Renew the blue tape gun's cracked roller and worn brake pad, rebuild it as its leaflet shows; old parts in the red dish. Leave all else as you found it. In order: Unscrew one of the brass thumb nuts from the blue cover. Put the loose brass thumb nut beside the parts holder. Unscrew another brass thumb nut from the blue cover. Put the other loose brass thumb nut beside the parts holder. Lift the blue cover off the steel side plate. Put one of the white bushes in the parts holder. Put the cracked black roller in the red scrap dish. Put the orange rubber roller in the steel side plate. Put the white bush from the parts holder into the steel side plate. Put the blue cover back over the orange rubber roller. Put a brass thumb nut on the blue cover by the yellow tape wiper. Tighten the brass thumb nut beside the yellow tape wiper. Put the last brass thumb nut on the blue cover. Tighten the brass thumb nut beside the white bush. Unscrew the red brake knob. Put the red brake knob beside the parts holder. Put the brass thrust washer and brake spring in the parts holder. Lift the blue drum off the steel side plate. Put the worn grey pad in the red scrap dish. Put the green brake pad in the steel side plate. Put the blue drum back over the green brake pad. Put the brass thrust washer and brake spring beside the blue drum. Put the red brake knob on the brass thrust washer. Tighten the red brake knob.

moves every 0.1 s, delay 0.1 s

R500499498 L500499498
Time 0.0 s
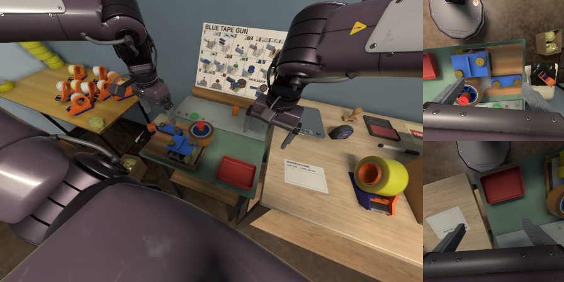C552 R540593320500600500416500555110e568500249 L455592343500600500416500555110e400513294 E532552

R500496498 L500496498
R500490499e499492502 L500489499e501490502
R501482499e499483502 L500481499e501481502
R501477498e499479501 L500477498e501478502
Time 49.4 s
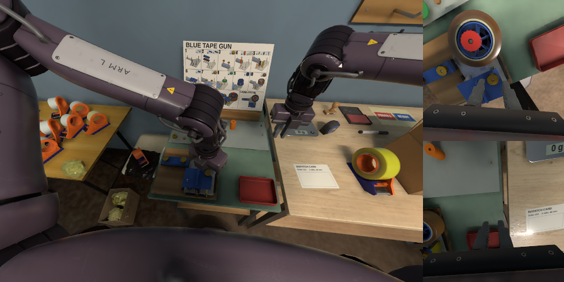C553 R561608333500600500599500489016e603522273 L496622306500600500581500441032e429520306 E506553

hold
hold
L499507499
L498514499
L499516499
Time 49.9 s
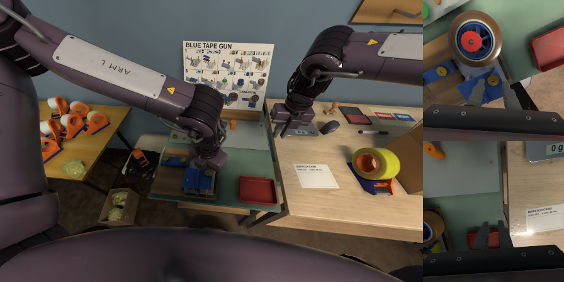C553 R561608333500600500599500489016e603522274 L496623306500600500581500441032e429521307 E506553

L500514499
L499508499
hold
hold
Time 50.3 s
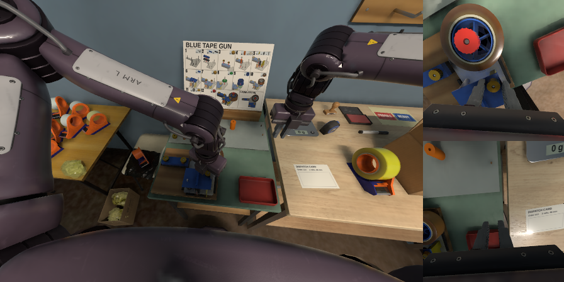C553 R561608333500600500599500489016e603522273 L495629306500600500581500441032e430524309 E506553

L499499499501501500482
hold
L500500499500500500500
hold
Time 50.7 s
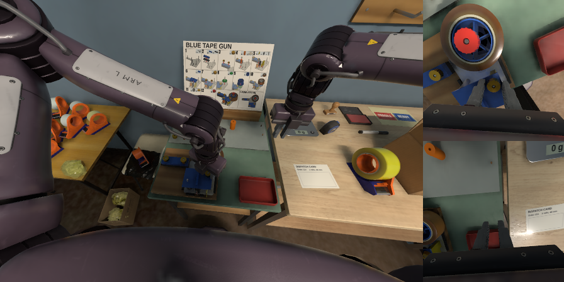C553 R561608333500600500599500489016e603522273 L495629306500600501580501440032e431524309 E506553

hold
hold
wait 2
L499500499500478499500
L499500499500455499500e496507502
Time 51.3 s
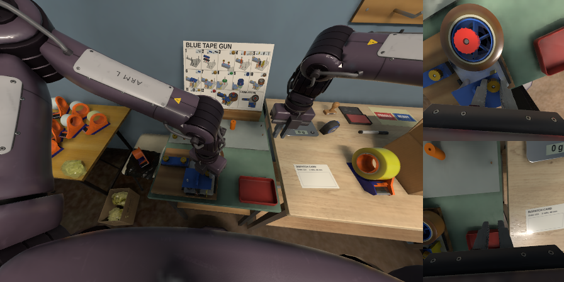C553 R561608333500600500599500489016e603522273 L496629306500600500580500440023e431524309 E506553

L499500499500448500490
L499499499500447500500
L499499499500447500500
L499499499500447500500
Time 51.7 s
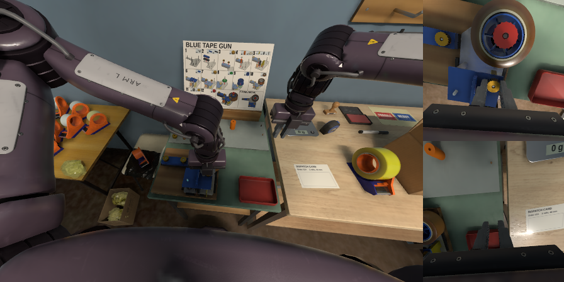C553 R561608333500600500599500489016e603521273 L495629306500600500599500510022e429528310 E506553

L499499499500447500500e498509503
L499499499500447500500
L499499499500447500500e499502501
L499499499500447500500e501496499
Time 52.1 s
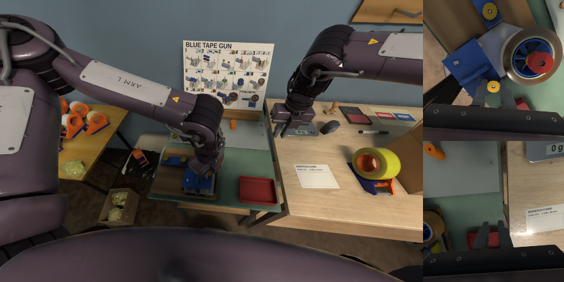C553 R561608333500600500599500489016e603521273 L495629306500600500561500579022e427532312 E506553

L499499499500448500500
L499499499500448500500e499504501
L499499499500447499500e501495498
L499499499500447499500
